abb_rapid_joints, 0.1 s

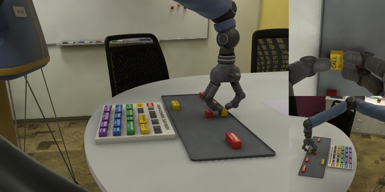R joints 97 22 -120 67 -67 16 -52, 955 -203 33, 0 0 -100, -99 -16 0, 17, tips 0 -20 158, 15 19 160, -15 19 160. Torso joints 638. Base. Camera 691 -1073 359, -4 96 -29, 100 3 -3
MoveAbsJ [97.4,21.6,-120.3,67.2,-66.7,16.4,-52.3], vmax, fine, tool0;
g_MoveTo 16.7;
Set_thumb [0.0,-20.5,158.5];
Set_index [15.2,18.7,160.1];
Set_middle [-15.2,18.7,159.9];
Set_torso [638.4];
Set_base [0.0,0.0,0.0];

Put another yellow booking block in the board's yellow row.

MoveAbsJ [99.8,23.5,-120.2,71.7,-67.4,16.9,-49.9], vmax, fine, tool0;
g_MoveTo 1.9;
Set_thumb [0.0,-17.9,156.7];
Set_index [15.2,16.7,159.1];
Set_middle [-15.2,16.9,158.9];
